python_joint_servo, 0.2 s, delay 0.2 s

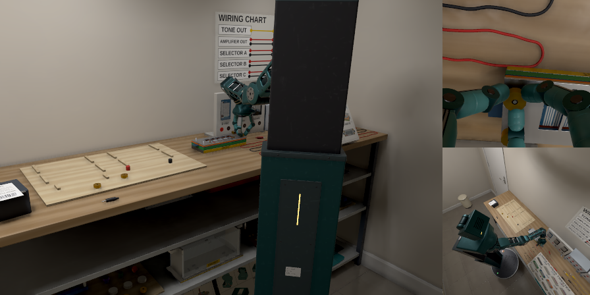R joints -35 42 55 -40 -105 -84, 529 236 57, 0 0 -100, -36 93 0, 17, tips 0 -17 150, 13 7 150, -16 9 151. Torso joints 743. Base. Camera -1162 88 503, 95 14 -29, 15 -99 2
arm.servo_j([-0.616, 0.739, 0.962, -0.696, -1.826, -1.463])
arm.gripper.move(0.017)
arm.move_thumb(0.000, -0.017, 0.150)
arm.move_index(0.013, 0.007, 0.150)
arm.move_middle(-0.016, 0.009, 0.151)
torso.move(0.743)
base.move(0.000, 0.000, 0.000)

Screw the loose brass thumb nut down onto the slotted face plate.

arm.servo_j([-0.616, 0.756, 0.934, -0.700, -1.831, -1.452])
arm.gripper.move(0.021)
arm.move_thumb(0.000, -0.019, 0.150)
arm.move_index(0.015, 0.008, 0.150)
arm.move_middle(-0.017, 0.010, 0.151)
